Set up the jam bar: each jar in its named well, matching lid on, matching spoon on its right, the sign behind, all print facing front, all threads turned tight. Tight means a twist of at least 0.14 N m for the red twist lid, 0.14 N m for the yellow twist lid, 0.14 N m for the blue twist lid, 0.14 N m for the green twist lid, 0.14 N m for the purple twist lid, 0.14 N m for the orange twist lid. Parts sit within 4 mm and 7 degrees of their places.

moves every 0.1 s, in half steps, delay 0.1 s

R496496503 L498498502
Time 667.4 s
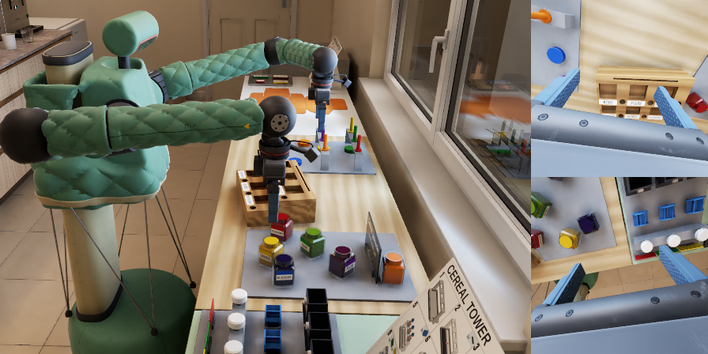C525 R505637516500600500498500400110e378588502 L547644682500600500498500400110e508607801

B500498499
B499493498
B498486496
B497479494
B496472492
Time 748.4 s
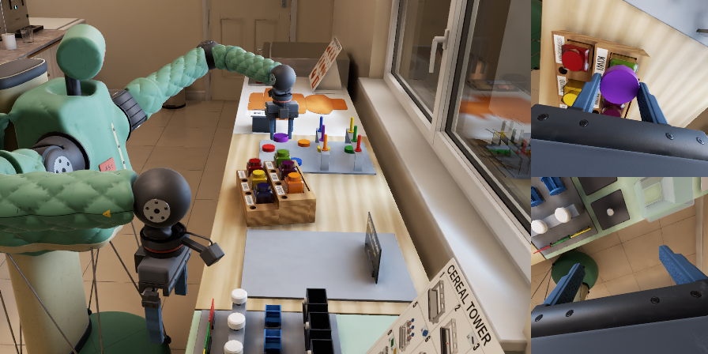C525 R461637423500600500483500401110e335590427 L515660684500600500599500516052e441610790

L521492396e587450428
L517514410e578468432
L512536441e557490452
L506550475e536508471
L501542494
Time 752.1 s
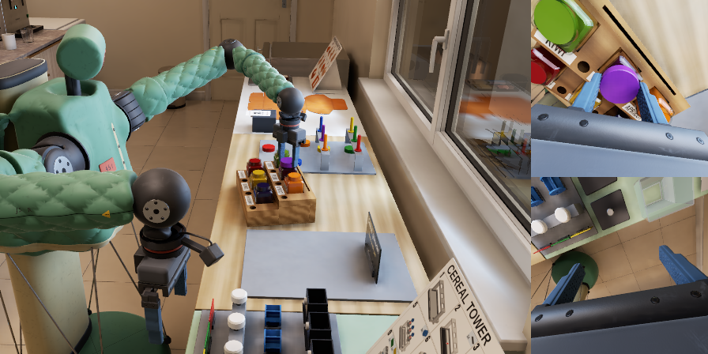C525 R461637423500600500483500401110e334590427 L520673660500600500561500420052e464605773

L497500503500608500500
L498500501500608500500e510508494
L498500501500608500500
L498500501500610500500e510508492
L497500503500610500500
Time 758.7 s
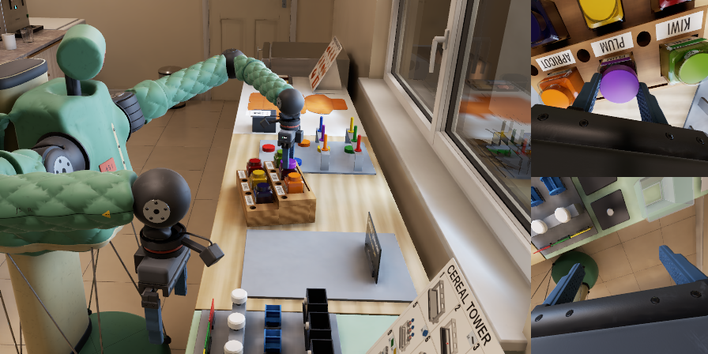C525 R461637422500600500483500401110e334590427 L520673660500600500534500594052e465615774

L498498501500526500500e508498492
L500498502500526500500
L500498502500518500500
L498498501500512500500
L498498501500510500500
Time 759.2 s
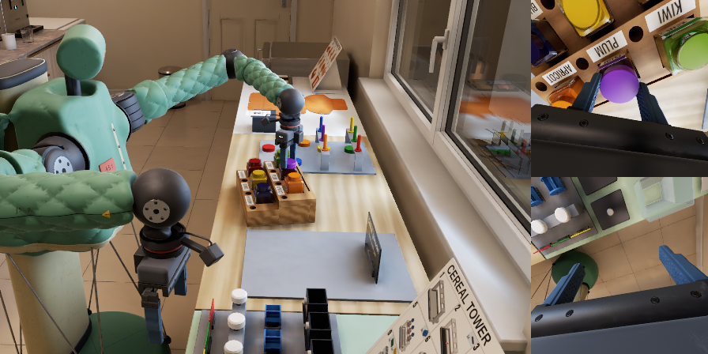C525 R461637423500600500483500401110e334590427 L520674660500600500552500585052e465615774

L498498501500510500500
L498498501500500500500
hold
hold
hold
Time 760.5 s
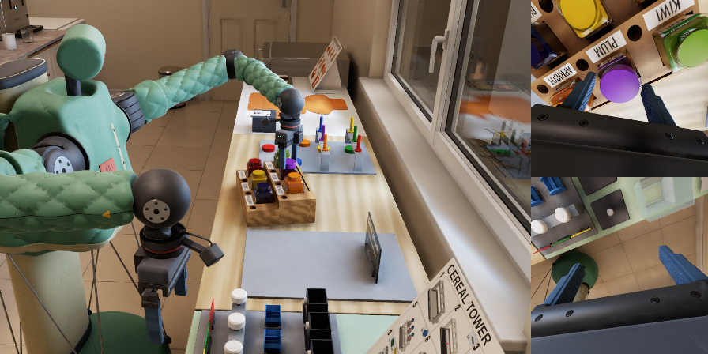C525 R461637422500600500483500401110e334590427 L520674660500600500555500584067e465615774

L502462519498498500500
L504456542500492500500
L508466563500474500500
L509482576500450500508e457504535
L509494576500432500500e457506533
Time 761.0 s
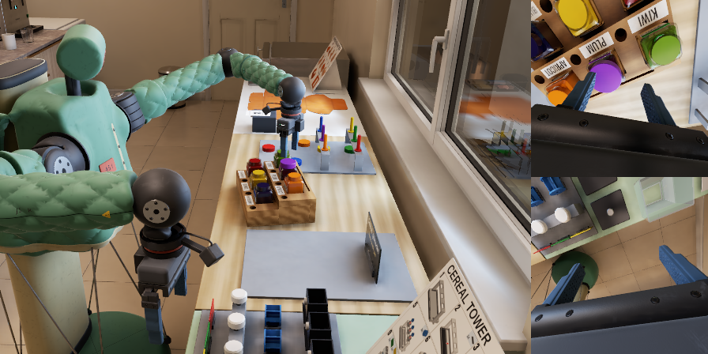C525 R461637423500600500483500401110e334590427 L521665668500600500546500589067e459615779

L508500570500420500500e463510528
L508506562500416500500e470514522
L508506562500414500500e471512520
L508508563500414500500e471510518
L508508562500416500500
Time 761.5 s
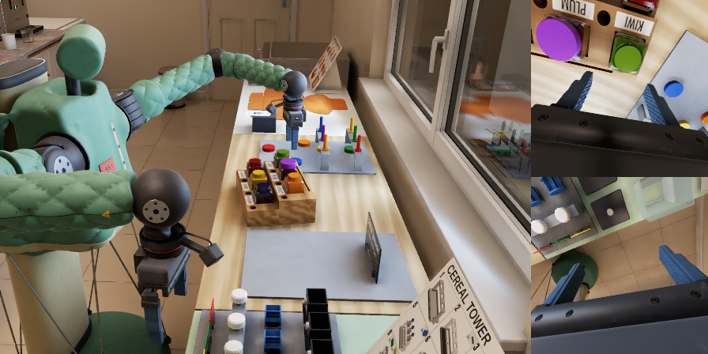C525 R461637422500600500483500401110e334590427 L524666686500600499474501597075e447618787

L508508563500416500500
L506508563502416500500
L508510562502416500500
L509510560500418500500e474508514
L508512562500414498500e477508511
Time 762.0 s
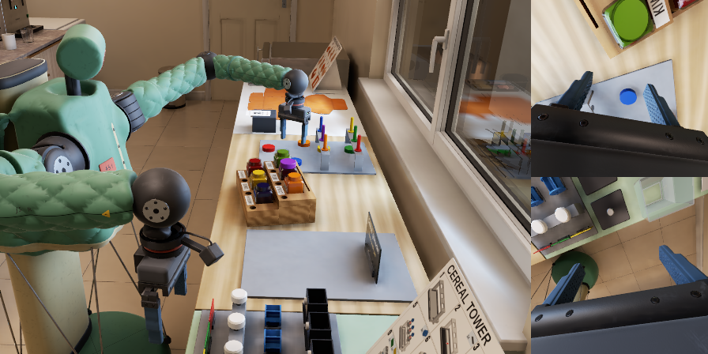C525 R461637423500600500483500401110e334590427 L526668703500600500413500549075e438622793

L506514561500416498500e477512511
L507524565500418500500e474512512
L508530572500424500500
L509544574500442500500
L509564574500468500500
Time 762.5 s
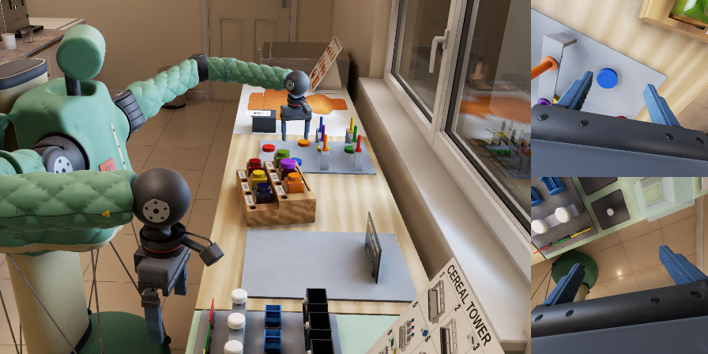C525 R461637423500600500483500401110e334590427 L529674721500600500404500473075e429626797

L508574562500484500500
L504572536
L500560516
L499538506
L498516500
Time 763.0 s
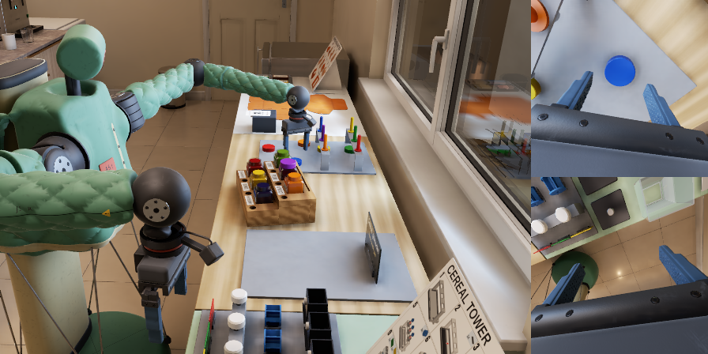C525 R461637423500600500483500401110e334590427 L531693734500600500409500458075e423631800

hold
L498498500
hold
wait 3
L499496498
hold
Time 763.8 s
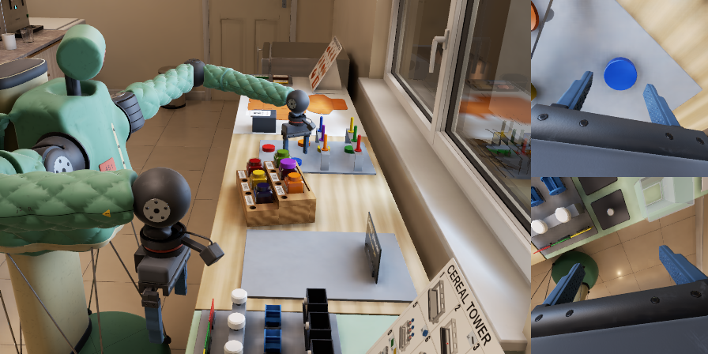C525 R461637423500600500483500401110e334590427 L531696734500600500409500458075e423632800

L499498498
L498498500
hold
L498500501
L498508501
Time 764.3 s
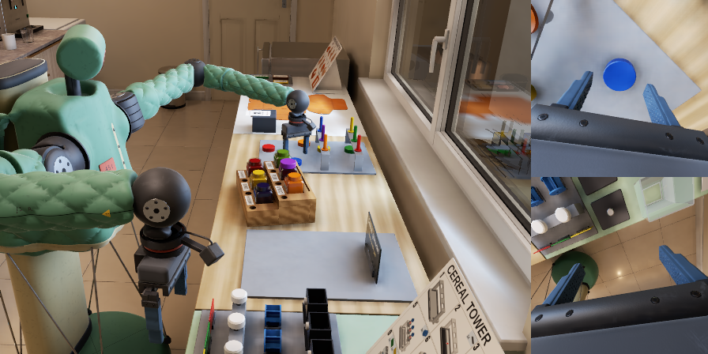C525 R461637423500600500483500401110e334590427 L531695733500600500409500458075e424631800

L498516501
L498528501
L498536501
L498530501
L498516501500500500466
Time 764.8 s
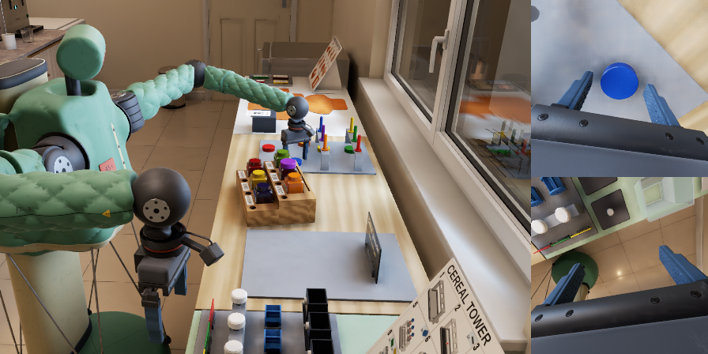C525 R461637423500600500483500401110e334590427 L531703733500600500409500458075e424632800

L498506500
L498500500
hold
L500494500
L500482500
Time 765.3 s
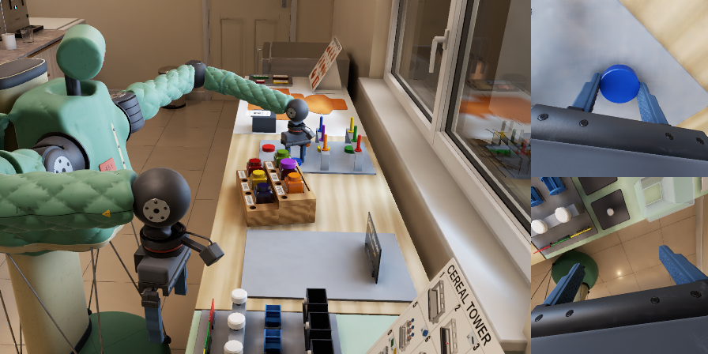C525 R461637423500600500483500401110e334590427 L531704733500600500409500458052e424633799

L498462500
L498430501e503484497
L495402495
L488388471500496500500
L482394446502492500500
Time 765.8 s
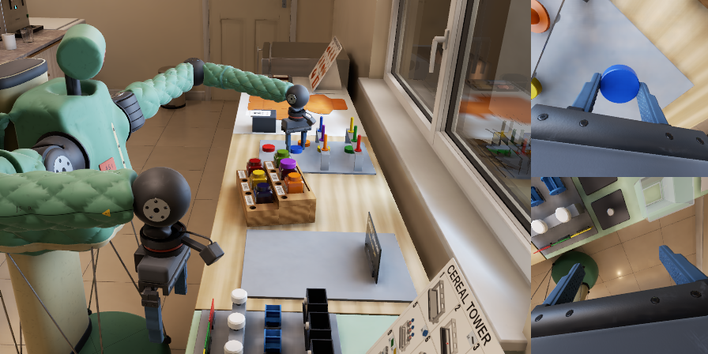C525 R461637423500600500483500401110e334590427 L530688732500600500409500458052e423630800

L477412425500478500500
L472436411500460500500
L470452411500444502500e546470478
L473464415500432502500e544468480
L473472424498426500500e542474477
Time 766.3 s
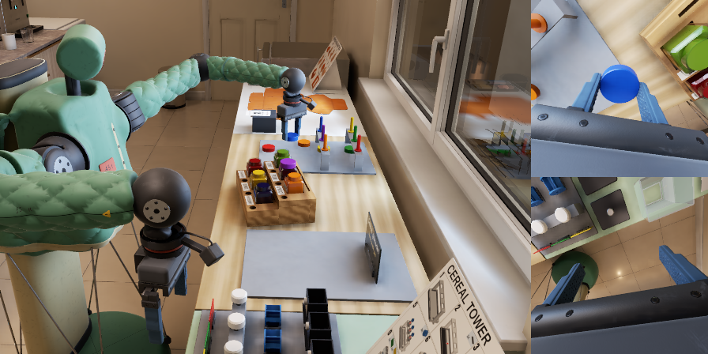C525 R461637423500600500483500401110e334590427 L524669710500600501430501429052e431625796

L473476424498426500500e542476477
L475478424498424500500e545472474
L475480422500422500500
L475482424500424500500
L475484424498422500500
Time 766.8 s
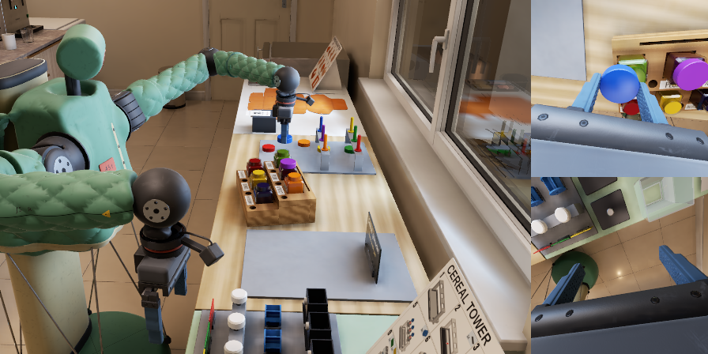C525 R461637423500600500483500401110e334590427 L517663689500600501494501400052e441617791

L473486424498422500500
L475486424498424500500e550468463
L473488422498422500500e551462457
L473490424498422500500e549462456
L475492424498422500500e553464449
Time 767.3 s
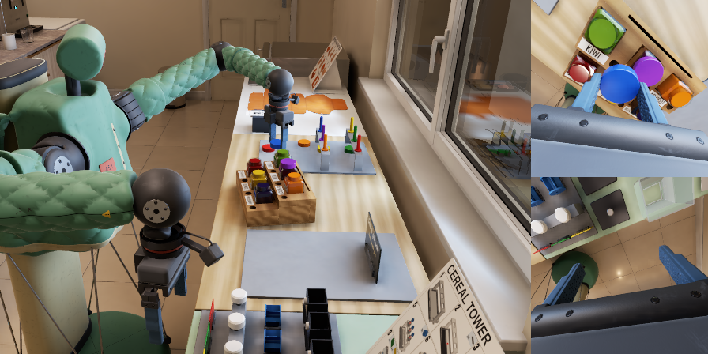C525 R461637422500600500483500401110e334590427 L510660667500600500563500422052e454609781

L475494424500424500500e556466445
L472502417500430500500e559466440
L468510408498436500500e564466431
L469526406498456500500e566476427
L470542411498474500500e567486423
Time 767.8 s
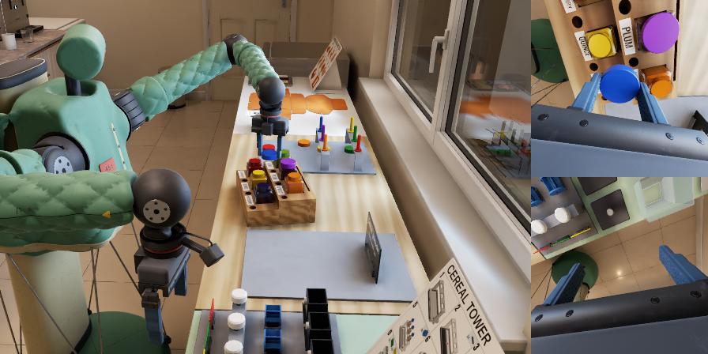C525 R461637422500600500483500401110e334590427 L503661643500600500597500476052e468599767

L479558440e553504441
L489564469
L494550490
L496528501
L497512503
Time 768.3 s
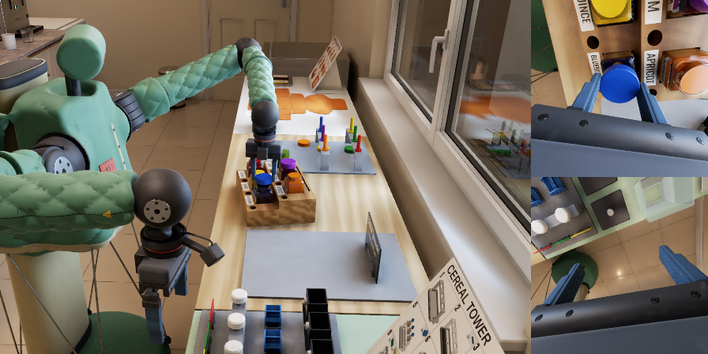C525 R461637423500600500483500401110e334589427 L499675631500600500599500483052e480600755

hold
hold
hold
hold
hold
L499498506
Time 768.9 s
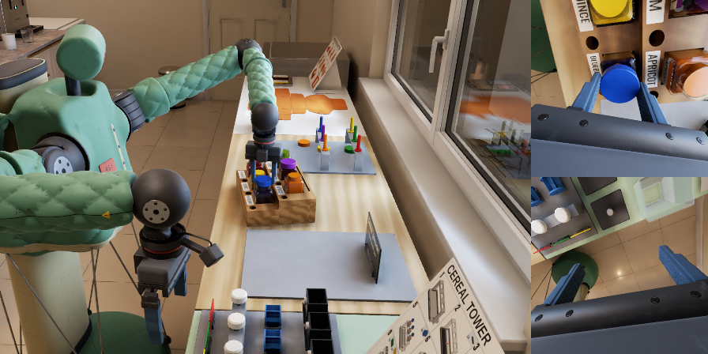C525 R461637422500600500483500401110e334590427 L499677631500600500598500483052e480601754

hold
hold
hold
hold
L498502500
L498504500
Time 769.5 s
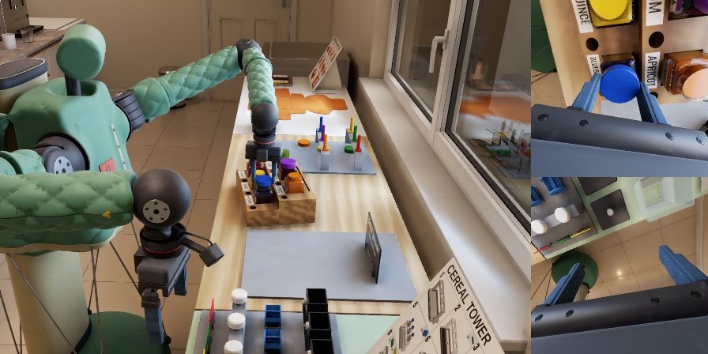C525 R461637422500600500483500401110e334590427 L499677632500600500598500483052e480601755

L500508500
L500508502
L498508501
L500498502
hold
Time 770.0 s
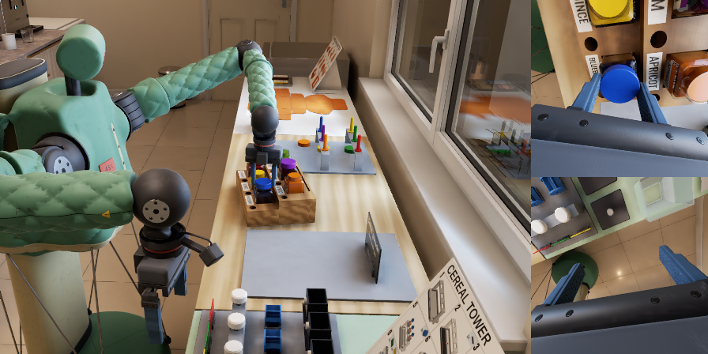C525 R461637423500600500483500401110e334589427 L499679631500600500598500483052e481602754

hold
hold
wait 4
L499500504
L499506504
L497510503
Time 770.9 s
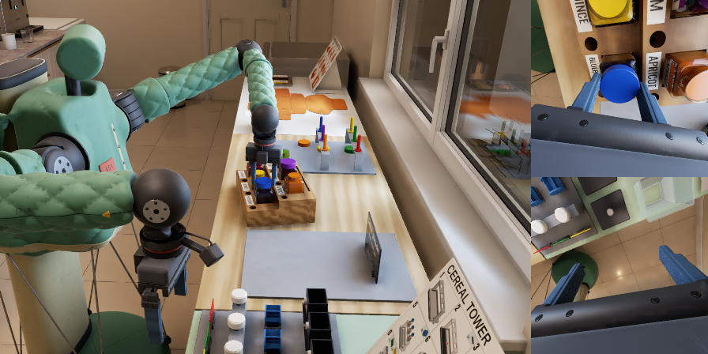C525 R461637422500600500483500401110e334590427 L499679631500600500598500483052e480602755

L498508501
L498504501
hold
hold
L500502502500526500500
L498502501500556500500
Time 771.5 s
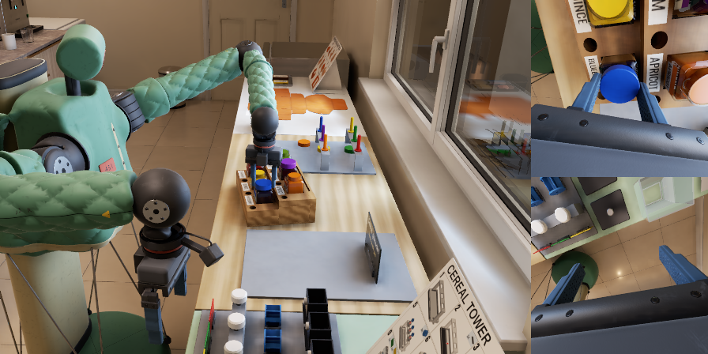C525 R461637422500600500483500401110e334589427 L499680631500600500598500483052e481603754

L497502503500582500500e507512496
L497502503500600500500
L497502503500608500500e507514496
L499500504500610500500
L499500504500610500500e505510495
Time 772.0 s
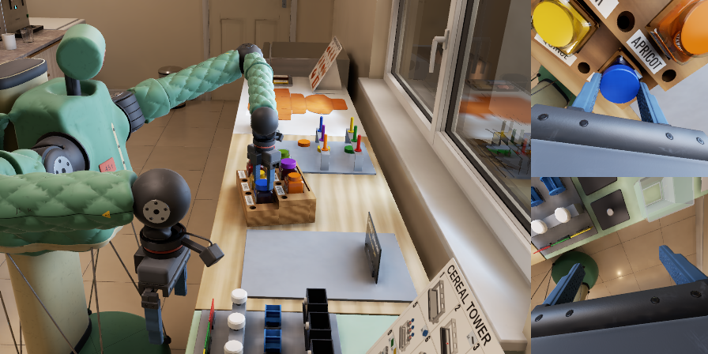C525 R461637422500600500483500401110e334589427 L499680631500600500559500419052e481606755

L499500504500610500500
L499500504500610500500
L499500504500610500500e508514494
L499500504502608500500
L499500504502608500500e508508494
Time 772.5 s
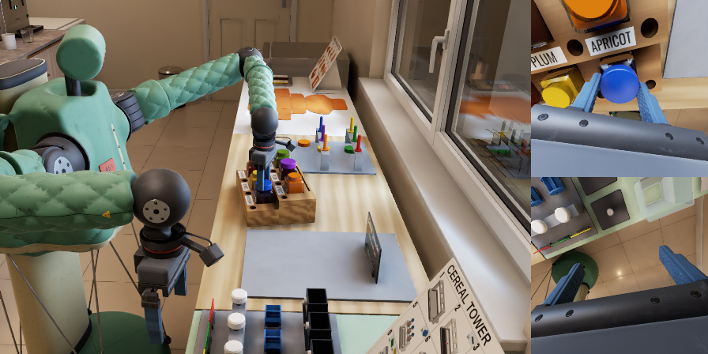C525 R461637422500600500483500401110e334589427 L499680632500600500461500408052e481609756

L499500504500604500500
L499500504500608500500e505508495
L499500504500606498500
L500500502500608498500
L500500502500606500500e508512494
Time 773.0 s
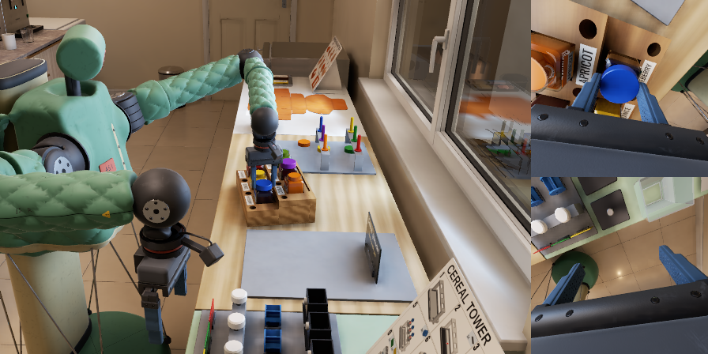C525 R461637422500600500483500401110e334590427 L499680632500600500401500486052e482611756

L500500502500608500500
L500498502500608498500e505506495
L500498502500608498500
L500498502500608500500
L500498502500608500500e507512496
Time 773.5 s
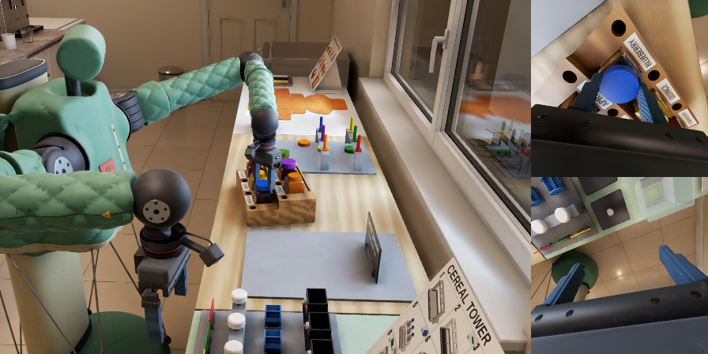C525 R461637422500600500483500401110e334590427 L499681632500600500436500577052e482614756

L500498502500606498500
L500498502500606498500e505506495
L500498502500606500500
L498498501500610500500e505508495
L498498501500608500500
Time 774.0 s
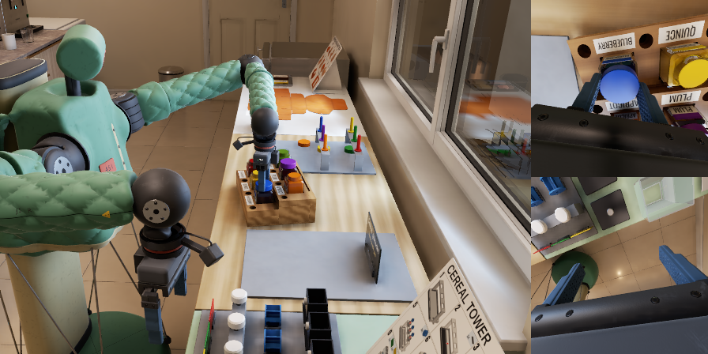C525 R461637423500600500483500401110e334590427 L500681632500600500532500595052e483617756

L498498501500604500500e505506495
L498498501500588500500
L498498501500568500510
L498498501500540500500
hold
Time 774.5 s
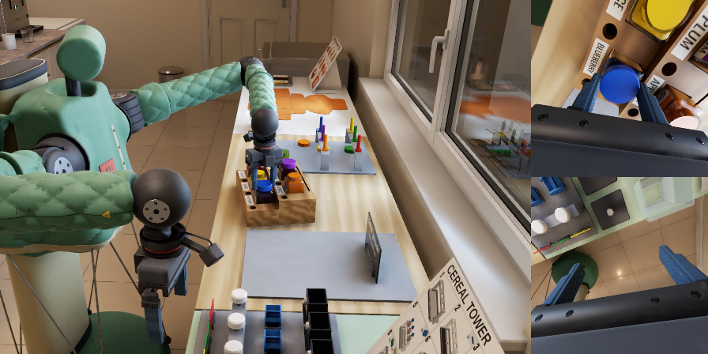C525 R461637422500600500483500401110e334590427 L499681631500600500593500536052e483618756

hold
L500498502500494500500
L500498502500468500500
L498498501500438500500e505496495
L498498501500418500500
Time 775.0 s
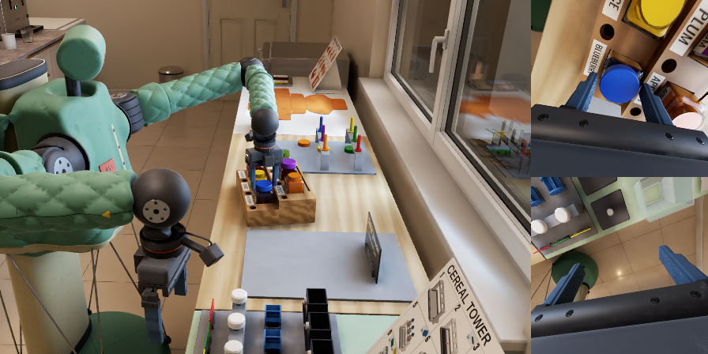C525 R461637422500600500483500401110e334590427 L499681631500600500591500541062e483619756

L500498502498410500500e501490494
L499498504498406500500
L497496503500402500500
L498496501500404500500e506494491
L500498502500404500500
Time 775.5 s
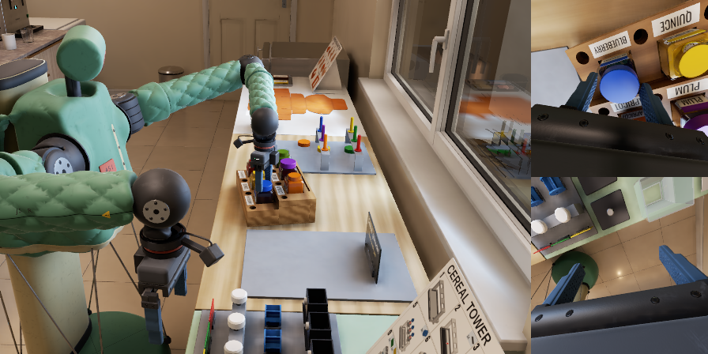C525 R461637422500600500483500401110e334590427 L499681631500600500530500595062e482617756

L500498502500406500500e506496493
L498498501500404500500
L498498501500404500500e504488493
L498498501500406500500
L500496502500412500500
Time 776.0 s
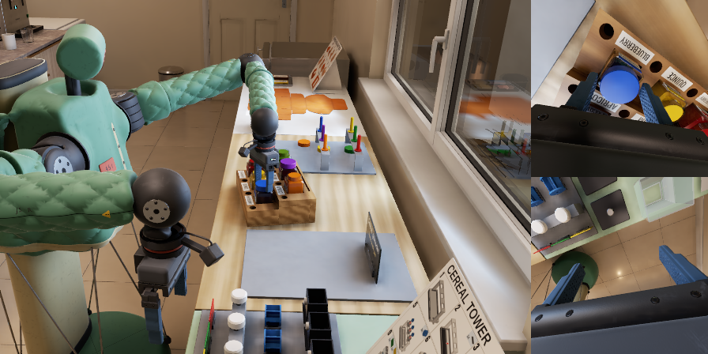C525 R461637423500600500483500401110e334590427 L499681631500600500443500582062e482614756

L499498504500424500500
L497498503500456500500
L498498501500484500500
hold
L500498502500500500479
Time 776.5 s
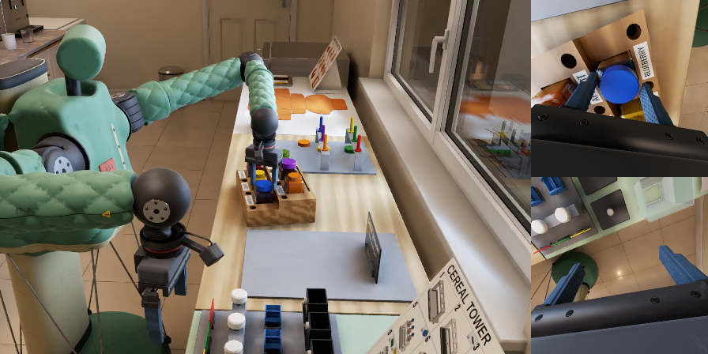C525 R461637423500600500483500401110e334590427 L499681631500600500409500541062e482614756

hold
hold
hold
L498498501500506500500e505498495
L498498501500532500500e505500495
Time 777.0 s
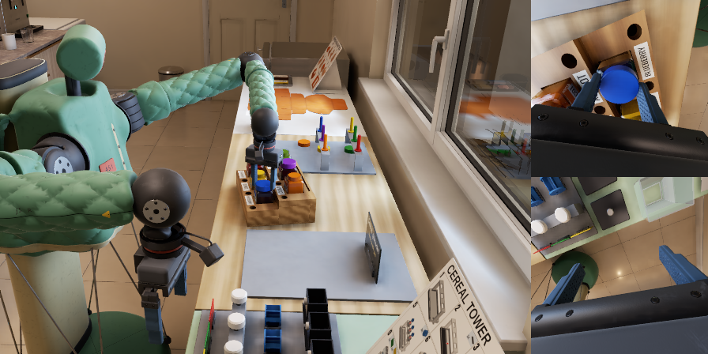C525 R461637422500600500483500401110e334590427 L499681631500600500409500541052e482614756

L498498501500562500500
L498498501500582500500e505508497
L498498501498590500500
L498498501500594500500e505508497
L500498502500594500500
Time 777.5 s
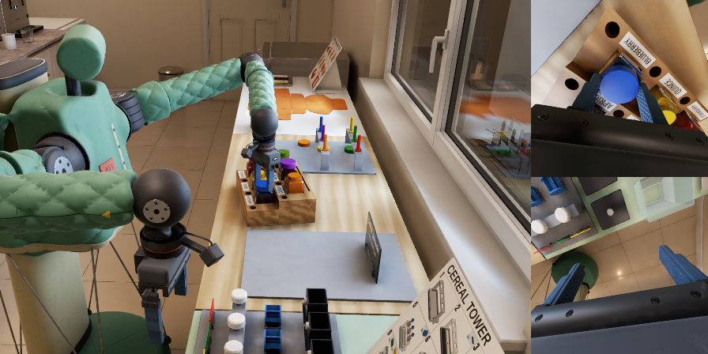C525 R461637423500600500483500401110e334590427 L499681631500600500446500584052e482615756

L500498502500594500500e505508497
L500498502500592500500
L500498502500582500500
L500498502498566500500e503504497
L500498502498548500500
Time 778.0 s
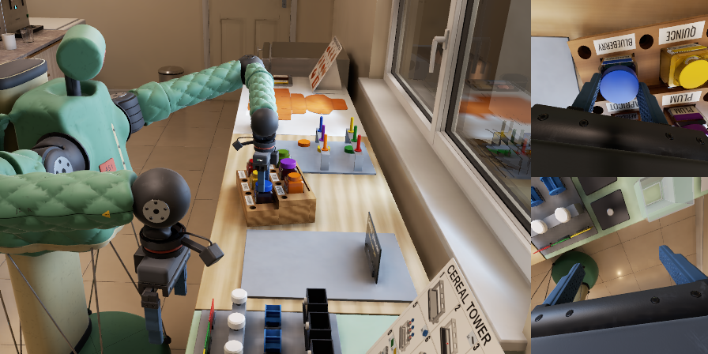C525 R461637423500600500483500401110e334590427 L499681631500600500529500596052e483617756

L498498501500534500500
L498498501500528500500
L498498501500526500500
L500498502500526500500
L500498502500526500500
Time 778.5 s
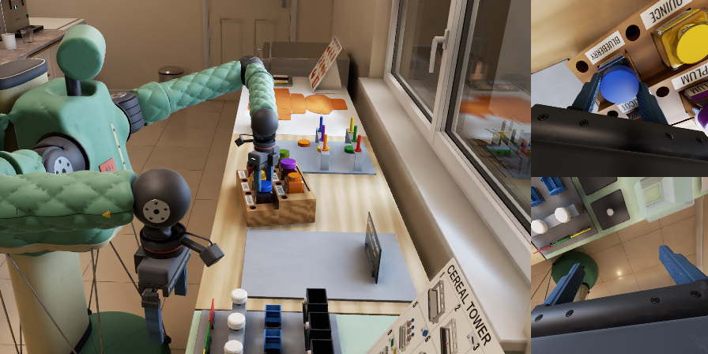C525 R461637423500600500483500401110e334590427 L499681631500600500560500580052e483617756

L500498502500526500500
L500498502500526500500
L500498502500520500500
L500498502500512500500
L500498502500510500500e505498495
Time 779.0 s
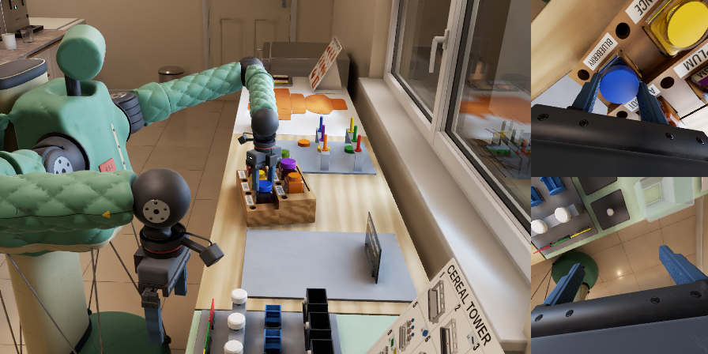C525 R461637423500600500483500401110e334590427 L499681631500600500576500565052e483618756

L498498501500510500500e505498495
L498498501500498500500e505506495
hold
hold
hold
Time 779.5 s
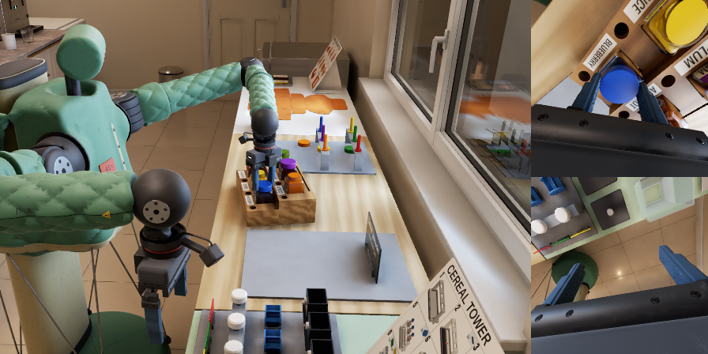C525 R461637422500600500483500401110e334590427 L499681631500600500578501563052e483619756

hold
L500498502500498500515
hold
hold
hold
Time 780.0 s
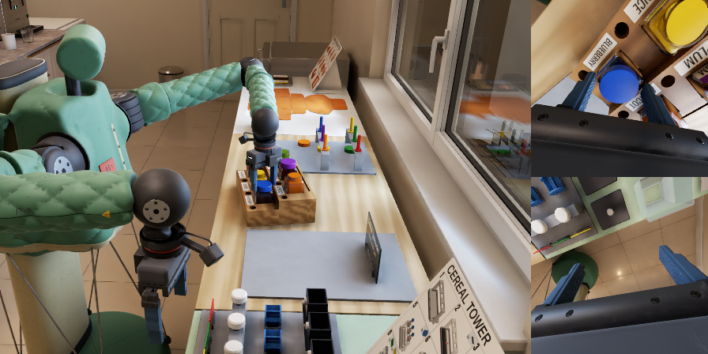C525 R461637423500600500483500401110e334590427 L499681631499600500577501564067e483619756

L497492503
L497478503
L501458513
L508436535
L516426561500494500500e459478544
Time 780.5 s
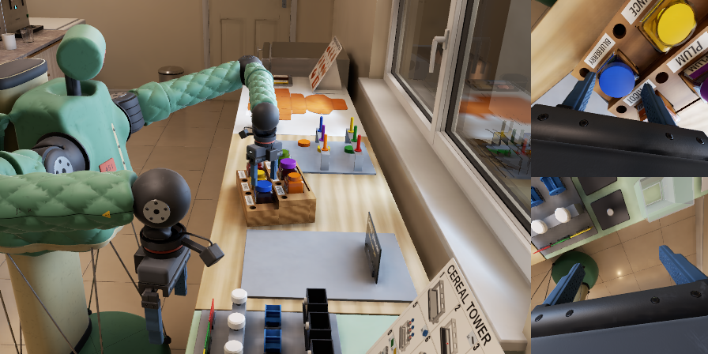C525 R461637422500600500483500401110e334590427 L500675633499600500577501563067e482617757

L524442590500482500500e440488562
L528460607500470500500e430504570
L529478610500456500500e431514566
L529488603500444500508e435514557
L525496594502436500500e443518548
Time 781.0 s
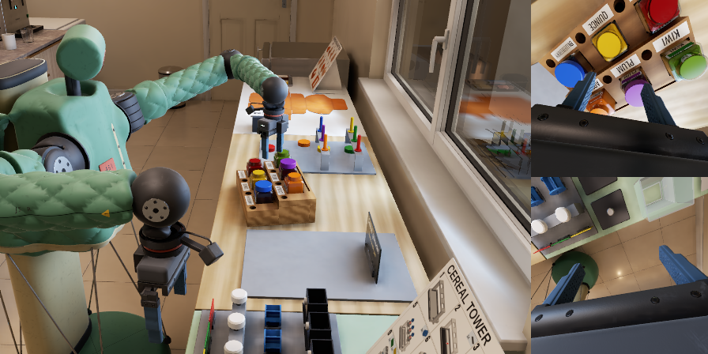C525 R461637423500600500483500401110e334590427 L507663659500600499557501582067e464616775

L525498592502430500500e447518541
L524500590500428498500e446514539
L522502588500430498500
L524504590500428500500
L525508592500428500500
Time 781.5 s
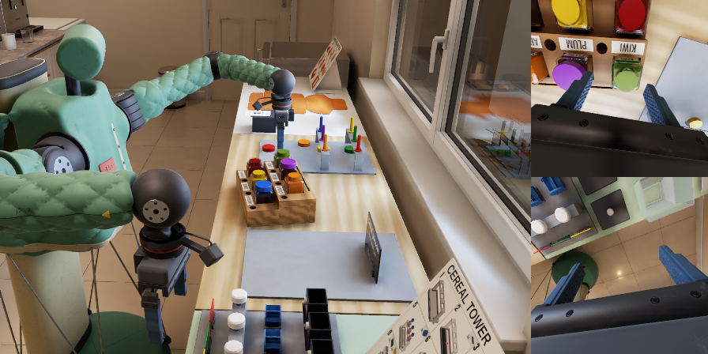C525 R461637423500600500483500401110e334590427 L514663683500600499493501600075e447620788

L523508592502428500500
L524506590502428500500
L524504588500430498500
L524506590500430498500e463508516
L522506589500428500500
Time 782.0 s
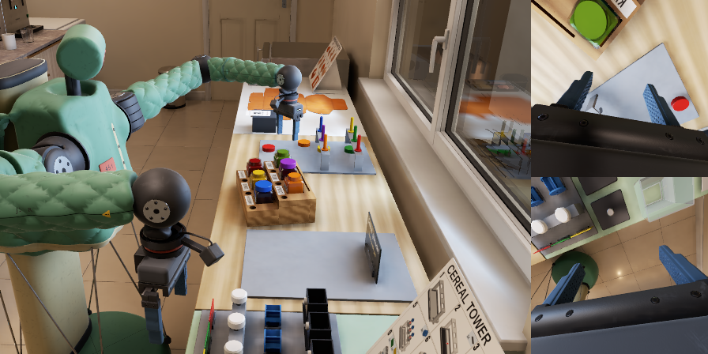C525 R461637423500600500483500401110e334590427 L521666708500600499432501573075e433626796

L524504590500428500500
L524506590500428500500
L522508588502430500500
L524508590502428500500
L524506588500430498500
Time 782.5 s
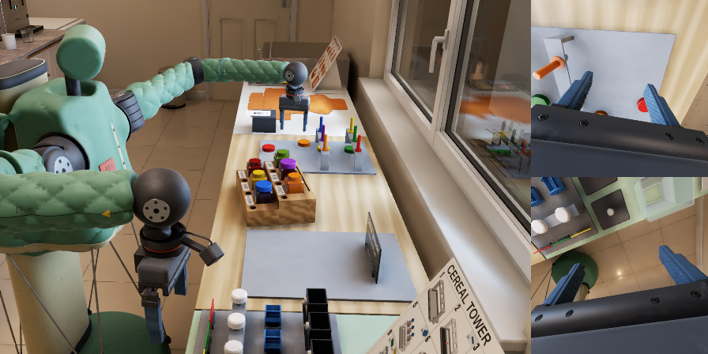C525 R461637423500600500483500401110e334590427 L528668732500600500401500513075e423629800

L522506588500430498500
L522510588500432500500
L525514594500432500500
L526520599502438499500
L527528601502450499500
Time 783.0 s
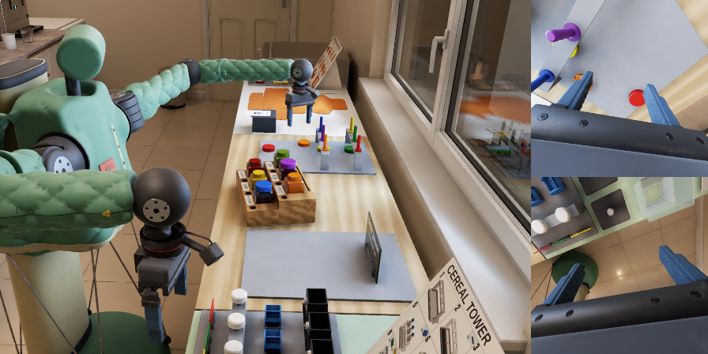C525 R461637423500600500483500401110e334590427 L535672758500600500414500449075e418632802

L527536603500462500500
L527552603500476500500
L525564586502488499500e512500495
L517572559e514500495
L508564529e512502495
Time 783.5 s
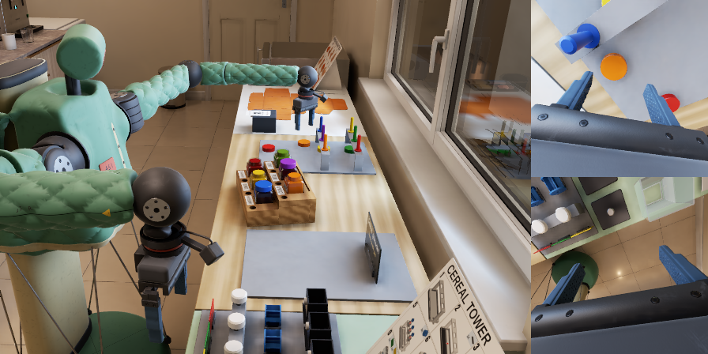C525 R461637423500600500483500401110e334590427 L543686783500600500430500428075e417633802

L500546508e510504494
L498522500
L499508498
hold
hold
